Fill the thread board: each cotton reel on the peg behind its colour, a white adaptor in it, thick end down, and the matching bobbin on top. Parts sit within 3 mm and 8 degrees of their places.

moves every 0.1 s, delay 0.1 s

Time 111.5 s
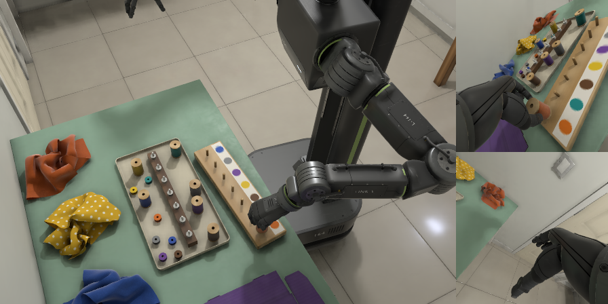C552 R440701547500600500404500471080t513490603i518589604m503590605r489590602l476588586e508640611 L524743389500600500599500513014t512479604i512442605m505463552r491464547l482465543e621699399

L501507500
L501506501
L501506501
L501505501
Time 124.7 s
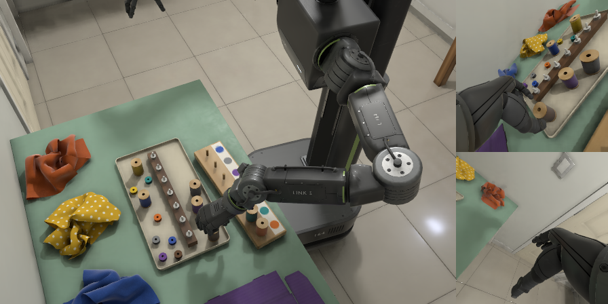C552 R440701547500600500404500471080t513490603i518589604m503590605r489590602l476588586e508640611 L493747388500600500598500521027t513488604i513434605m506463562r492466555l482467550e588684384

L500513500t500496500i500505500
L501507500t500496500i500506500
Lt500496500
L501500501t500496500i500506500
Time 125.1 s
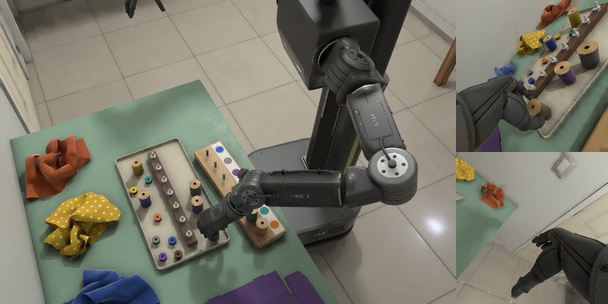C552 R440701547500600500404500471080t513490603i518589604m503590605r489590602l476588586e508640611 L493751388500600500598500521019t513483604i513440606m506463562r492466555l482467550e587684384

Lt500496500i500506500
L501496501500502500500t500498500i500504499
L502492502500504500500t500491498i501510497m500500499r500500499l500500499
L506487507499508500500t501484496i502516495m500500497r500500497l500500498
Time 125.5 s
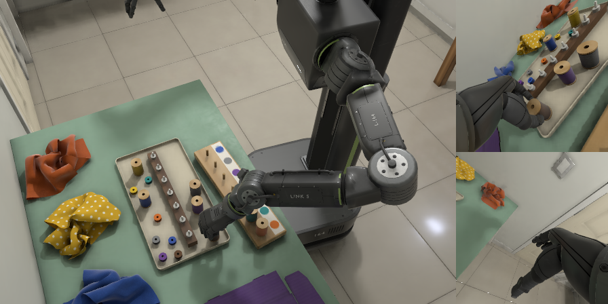C552 R440701547500600500404500471080t513490603i518589604m503590605r489590602l476588586e508640611 L493751388500600500598500520017t513482605i512443606m506463562r492466555l482467550e587684384

L511482513499511500500t502481495i503517495l501500498
L518478521500513500500t502480495i503518495m500500497l501500498
L524475527500514500500i503518494m500500497r500500498l501499498
L528474531500514500500t502481495r500500498
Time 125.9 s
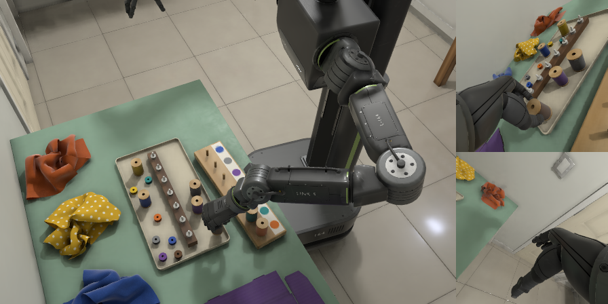C552 R440701547500600500404500471080t513490603i518589604m503590605r489590602l476588586e508640611 L497745393500600500600500508015t513481604i513443605m506463559r492466552l483467548e594686385

L530474534500514500500m500500497r500500498l500500498
L529478534501514499500
L527483531501515499500t501482495m500500498r500500498l500500498
L521493525501514499500m500500498r500500498
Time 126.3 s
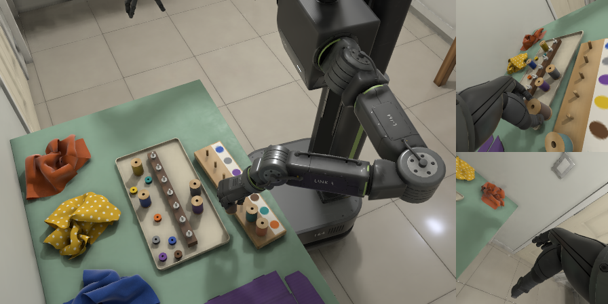C552 R440701547500600500404500471080t513490603i518589604m503590605r489590602l476588586e508640611 L506737404499600499600500491015t513481604i512444605m506463556r492466550l483467546e604689388

L516501518501512500500
L509505511501508500500
L505505505m500499498r499499499l500499499
L502504502
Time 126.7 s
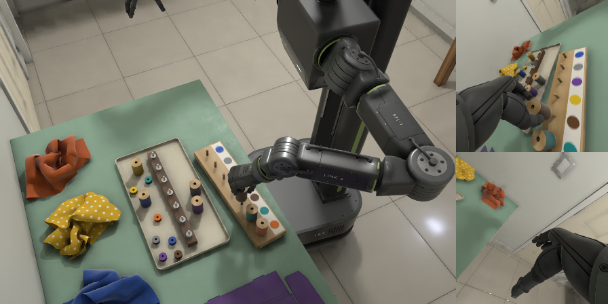C552 R440701547500600500404500471080t513490603i518589604m503590605r489590602l476588586e508640611 L511737410499600500598501479015t513481604i512444605m506463554r492466549l482467544e607690389

hold
hold
Lr500499499l500499499
hold
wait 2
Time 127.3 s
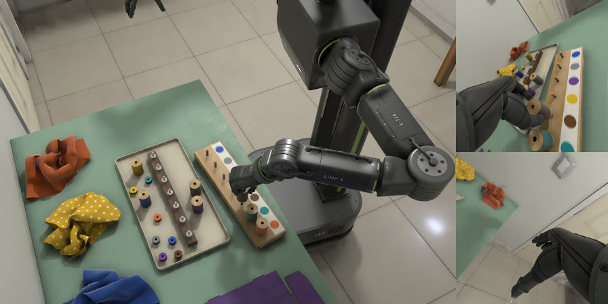C552 R440701547500600500404500471080t513490603i518589604m503590605r489590602l476588586e508640611 L511738410500600500598500478015t513481604i512444605m506462552r491464547l482465543e607690389

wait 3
L501500500
L501502500
L501504500
L501506501
L501506501
L501507501
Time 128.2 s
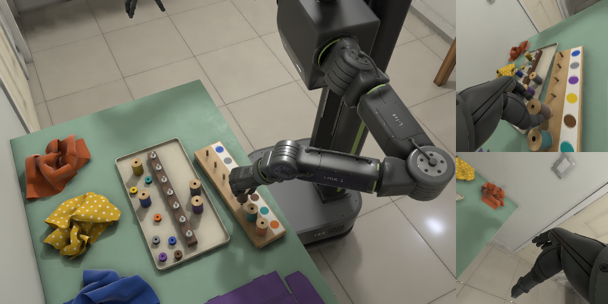C552 R440701547500600500404500471080t513490603i518589604m503590605r489590602l476588586e508640611 L511739410500600500598500478015t513481604i512444605m506462552r491464547l482465543e607690389

L501507500
L501507500
L501506500
L501506501
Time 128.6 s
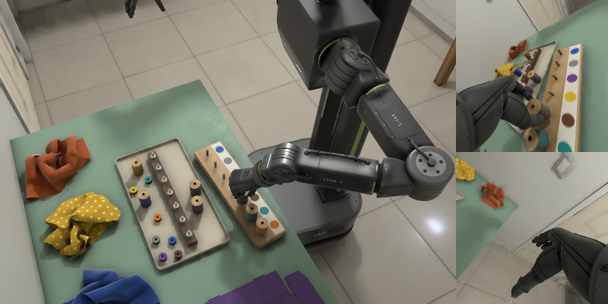C552 R440701547500600500404500471080t513490603i518589604m503590605r489590602l476588586e508640611 L512742410500600500598500478015t513481604i512444605m506462552r491464547l482465543e607690389

L501506501
L501507501
L501507500
L501507500
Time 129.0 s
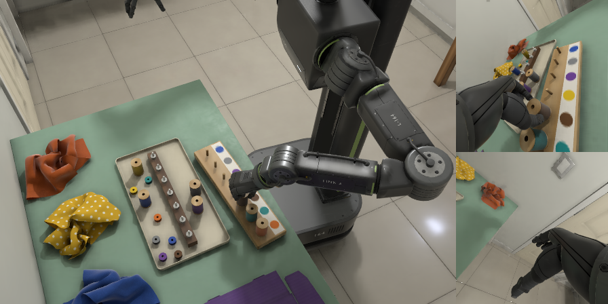C552 R440701547500600500404500471080t513490603i518589604m503590605r489590602l476588586e508640611 L512744410500600500598500478015t513481604i512444605m506462552r491464547l482465543e606690389

hold
L501502501
hold
hold
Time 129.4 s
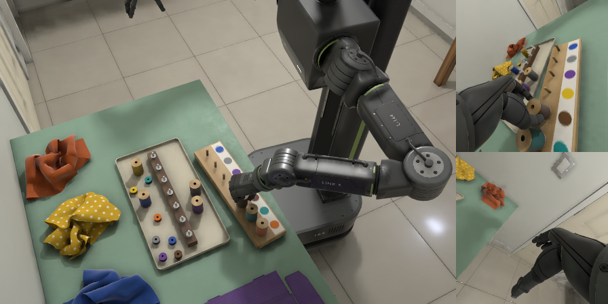C552 R440701547500600500404500471080t513490603i518589604m503590605r489590602l476588586e508640611 L511746410500600500598500478015t513481604i512444605m506462552r491464547l482465543e606690389

L501500500499499500500t501488497i502512497
L501500500499497500500t500497500i500503500
Lt500501500i500499500
L501500501500497500500t500502500i500499500
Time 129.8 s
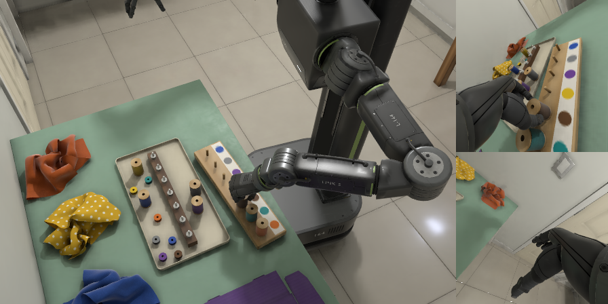C552 R440701547500600500404500471080t513490603i518589604m503590605r489590602l476588586e508640611 L512746410500600500598500480016t512481605i512442606m506462552r491464547l482465543e606690389

L500500500500497500500t500502500i500499500
L500498500500496500500t500503500i500498500
L501493500t500506500i500493500m500501502r500500501l500500501
L500486501500498500500t500507500i500490500m500501505r500502503l501502502
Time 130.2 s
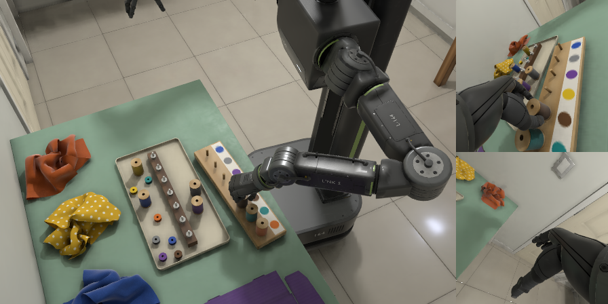C552 R440701547500600500404500471080t513490603i518589604m503590605r489590602l476588586e508640611 L511746410500600500599500484020t512484605i512440606m506462552r491464547l482465543e606690389

L495478503500497500500r500501505l500501503
L488474506500495500500t501503500i501496500m500500505r500501503l501502504
L472476512500494500500m499500505r500500502l500501504
L458482518500493500500m499500505r500500502
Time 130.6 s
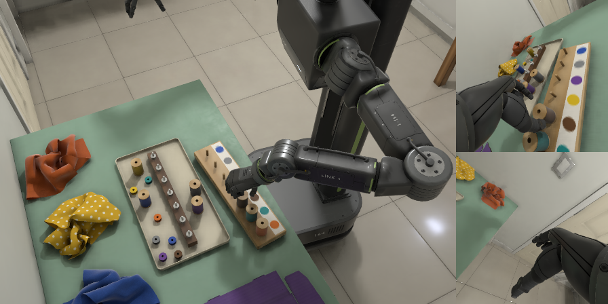C552 R440701547500600500404500471080t513490603i518589604m503590605r489590602l476588586e508640611 L509739411500600500599500488030t512490605i513431606m506463558r492466551l482467546e602688387

L447489523500493500500l500500503
L442494525500493500500r500500502
L441498525500493501500r500500502
L441500526500493501500
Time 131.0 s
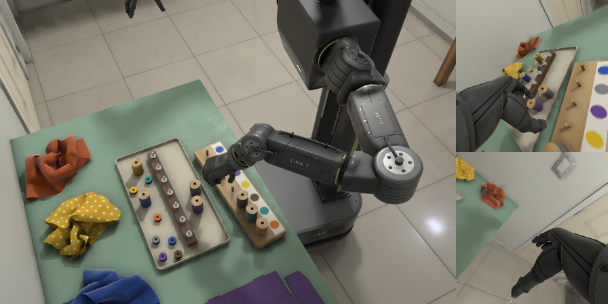C552 R440701547500600500404500471080t513490603i518589604m503590605r489590602l476588586e508640611 L491735418501600500600499496030t513490605i513431606m505463562r492466554l482467550e577680383

L442503526500493501500r500500502e426484510
L441504526500493501500
L441505525500493502500
L441507525500493502500
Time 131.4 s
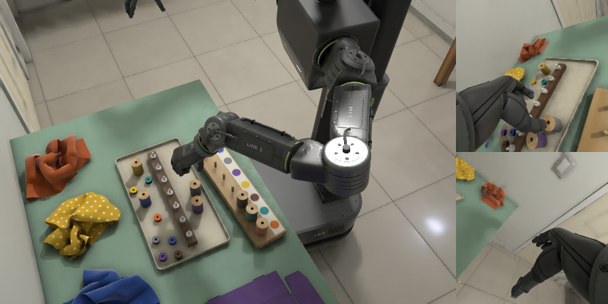C552 R440701547500600500404500471080t513490603i518589604m503590605r489590602l476588586e508640611 L468737427501600500600499505030t513490605i513431606m505463562r492466556l482467550e553676387

L442509524500493501500
L443510524500493501500
L448511522500493501500e447505534
L454512520499493502500
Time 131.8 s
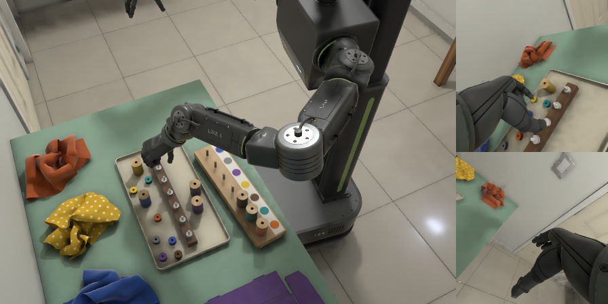C552 R440701547500600500404500471080t513490603i518589604m503590605r489590602l476588586e509640611 L450740434501600500599499512030t513490605i513431606m505463562r492466556l482467550e533677397

L465513515499493501500
L475513510500494501500
L486511505500496501500
L494509502
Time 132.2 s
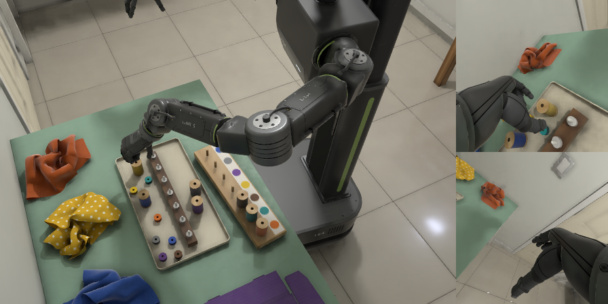C552 R440701547500600500404500471080t513490603i518589604m503590605r489590602l476588586e509640611 L438744440501600500598499520030t513490605i513431606m505463562r492466556l482467550e523679405

hold
hold
hold
hold
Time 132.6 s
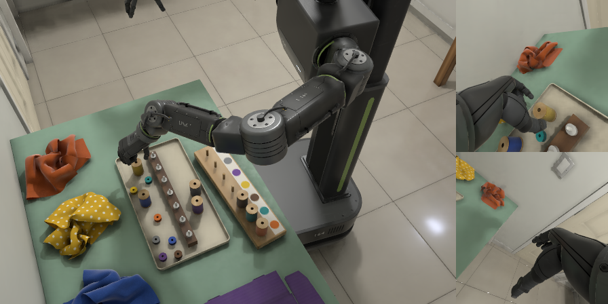C552 R440701547500600500404500471080t513490603i518589604m503590605r489590602l476588586e509640611 L437746440500600500598500521030t513490605i513431606m505463562r492466556l482467550e522680406

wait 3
L501507499t500495500i500504500
L501515499
L501517499i500504500
L501514500t500496500i500506500
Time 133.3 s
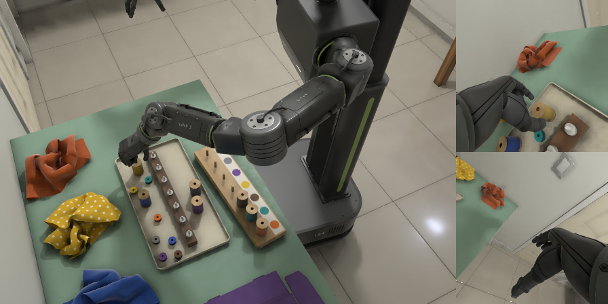C552 R440701547500600500404500471080t513490603i518589604m503590605r489590602l476588586e509640611 L437749440500600500598500521025t513486605i513434606m505463562r492466556l482467550e522683406

L501508500t500496500i500506500
Lt500496500i500507500
Lt500496500i500507500
L501498500t500496500i500507500
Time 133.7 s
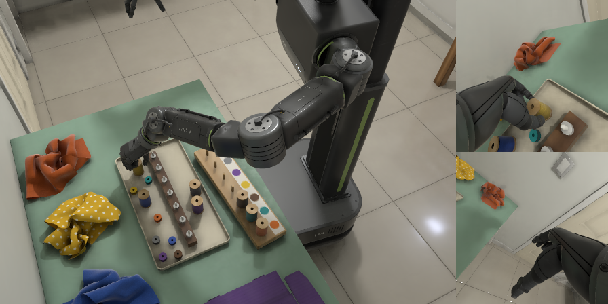C552 R440701547500600500404500471080t513490603i518589604m503590605r489590602l476588586e509640611 L437752440500600500598500521017t513482605i513441606m505463562r492466556l482467550e522684406

L501494500500501500500t500499500i500504499
L503489499500502500500t500492498i501509497m500500499r500500499l500500499
L507481494500505500500t501484496i502515495m500500497r500500497l500500498e509486492
L514474488500507500500t501480494i502518494l501500498
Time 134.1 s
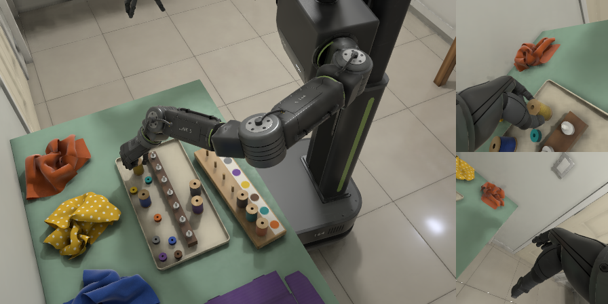C552 R440701547500600500404500471080t513490603i518589604m503590605r489590602l476588586e509640611 L438750440500600500598500519016t513482605i513444605m505463562r492466555l482467550e523682405

L526470480500508500500l501500498
L537470473500509500500t501481495i502518494m500500497r500500498l501499498
L548472468500509500500r500500498
L555475467500509500500r500500498l500500498
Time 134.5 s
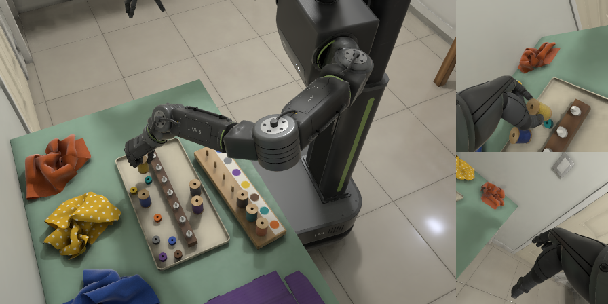C552 R440701547500600500404500471080t513490603i518589604m503590605r489590602l476588586e509640611 L446740433500600499599500510015t513481604i512444605m505463558r492466552l483467547e535676395

L561480469500509499500m500500498r500500498l500500498
L564483473501509499500
L567487478501509499500m500500498r500500498l500500498e570501479
L569490484500509499500
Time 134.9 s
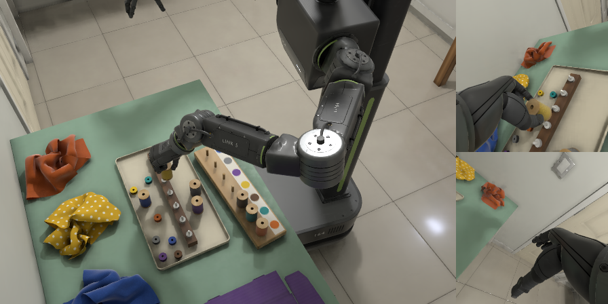C552 R440701547500600500404500471080t513490603i518589604m503590605r489590602l476588586e508640611 L466733423499600500600501500015t513481604i512444605m505463556r492466550l482466545e559676385

L571495490500509499500m500500498r500499498l500499498
L571498495500509499500
L566503500500509498500
L557506503500509498500m500499499r500499499
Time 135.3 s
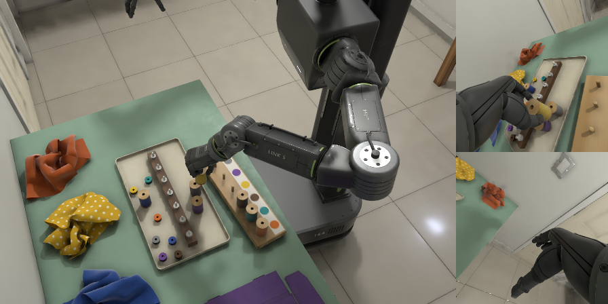C552 R440701547500600500404500471080t513490603i518589604m503590605r489590602l476588586e508640611 L490731419498600500599501489015t513481604i512444605m505463554r492465548l482465543e584682383

L544512504500509498500
L531515504500508499500
L517515503
L508511502
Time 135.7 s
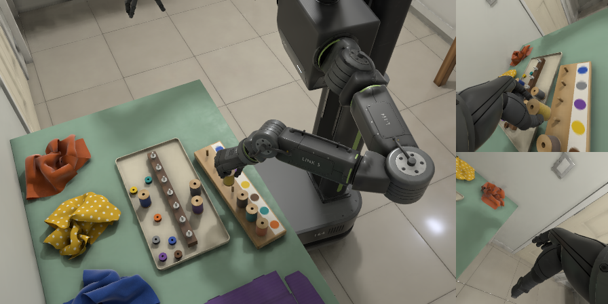C552 R440701547500600500404500471080t513490603i518589604m503590605r489590602l476588586e508640611 L505736420499600499598500479015t513481604i512444605m505462553r492465547l482465543e596686385

L503506501
hold
hold
hold
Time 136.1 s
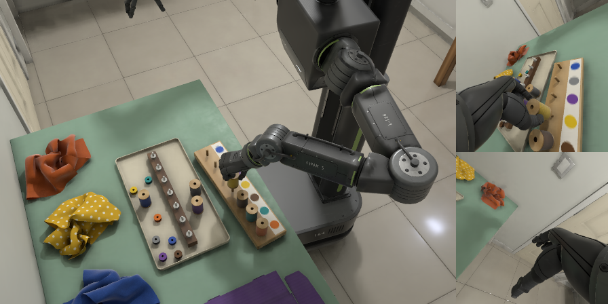C552 R440701547500600500404500471080t513490603i518589604m503590605r489590602l476588586e508640611 L505738420500600499598500478015t513481604i512444605m505462553r492465547l482465543e596686386

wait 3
L500500500
L500502500
L500504501
L501505501
L501506501
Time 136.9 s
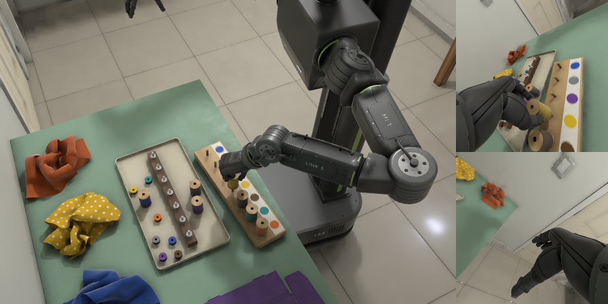C552 R440701547500600500404500471080t513490603i518589604m503590605r489590602l476588586e508640611 L505739420500600499598500478015t513481604i512444605m505462553r492465547l482465543e596686385

L501506500
L501507500
L501507500
L501507500
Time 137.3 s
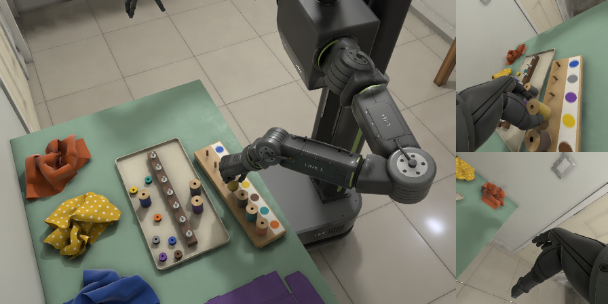C552 R440701547500600500404500471080t513490603i518589604m503590605r489590602l476588586e508640611 L505741420500600499598500478015t513481604i512444605m505462553r492465547l482465543e596686385

L501506500
L501506501
L501506501
L501507501
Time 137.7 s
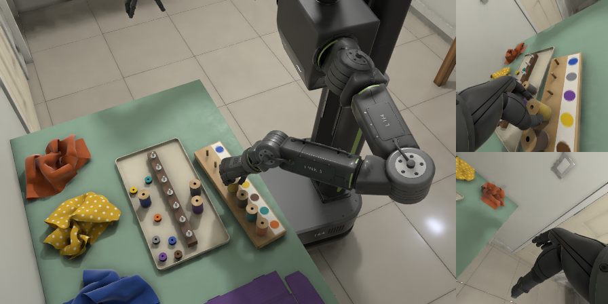C552 R440701547500600500404500471080t513490603i518589604m503590605r489590602l476588586e508640611 L505744420500600500598500478015t513481604i512444605m505462553r492465547l482465543e595686385

L500507500
L501506500
L501503500500501500500
L501501501
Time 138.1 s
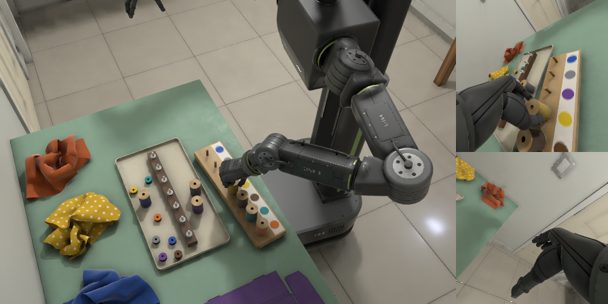C552 R440701547500600500404500471080t513490603i518589604m503590605r489590602l476588586e508640611 L505746420500600500598500478015t513481604i512444605m505462553r492465547l482465543e595687385

hold
L501500501500500500500t500481495r499499499
hold
Lt500483496i503517495
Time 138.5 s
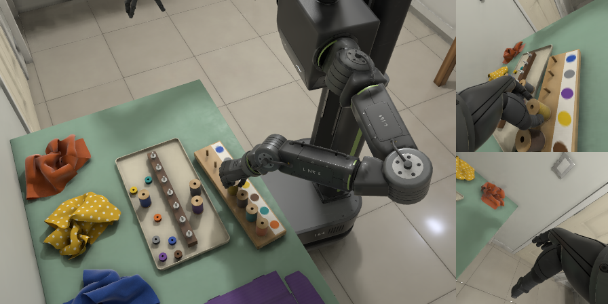C552 R440701547500600500404500471080t513490603i518589604m503590605r489590602l476588586e508640611 L505746421500600500598500478015t512481604i512444605m505462553r491464547l482465543e595687385

L501499500500499500500t500492498i501508498
L500499500500497500500t501500500i500499500r501501500
Lt501501500
L500500500500497500500t501502500i500499500
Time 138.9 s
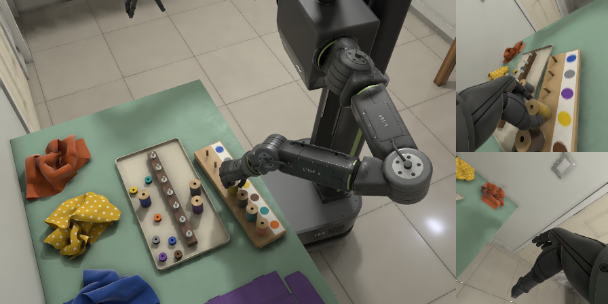C552 R440701547500600500404500471080t513490603i518589604m503590605r489590602l476588586e508640611 L505746420500600500598500480017t512482604i512442606m505462553r492464547l482465543e594686385

L501500500500497500500t500502500i500499500
L501499500500496500500t500504500i500497500
L501495501t500509500i500489500m500501504r500501503l500500502
L501490501500498500500t500507500i500490500m500500505l500501502
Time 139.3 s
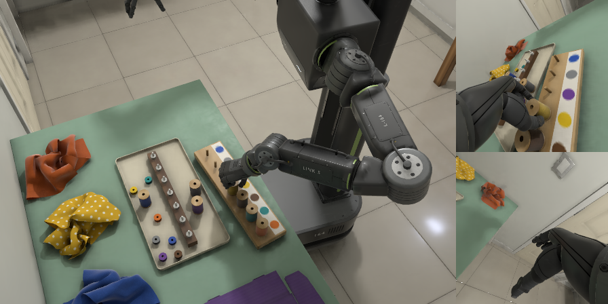C552 R440701547500600500404500471080t513490603i518589604m503590605r489590602l476588586e508640611 L505746420500600500599500483021t512485604i512440606m505462553r492465547l482465543e594686385

L499483500500496500500t500504500i500493500m500500505r499501506l500502505
L496476498500492500500m500500505l500501503
L484475492500489500500m500501504
L471479486500488500500m500501503r500500502l500500501
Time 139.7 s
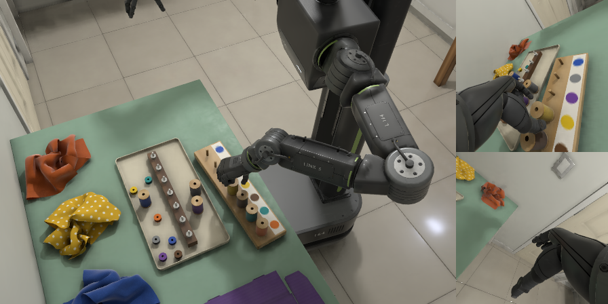C552 R440701547500600500404500471080t513490603i518589604m503590605r489590602l476588586e508640611 L503739420500600500600500491031t512490604i512431606m505463560r491466553l482467547e594686385

L460488480500487500500m500501502r500500502l500500501
Re500500501 L455498477500487501500e457485495
L457507478499487501500l501500501e458487497
L463514481499487501500r500500501l501500501
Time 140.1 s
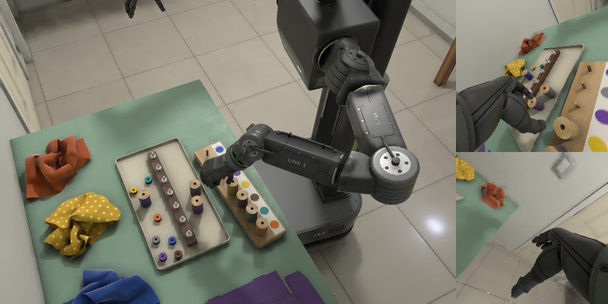C552 R440701547500600500404500471080t513490603i518589604m503590605r489590602l476588586e508640611 L491737413501600501600499505030t512490604i512431606m505464562r491466555l481467548e580681383

L475519487499488501500l501500501
L485521492500489501500l500500501
L494518496500491501500l500500501
L498512499
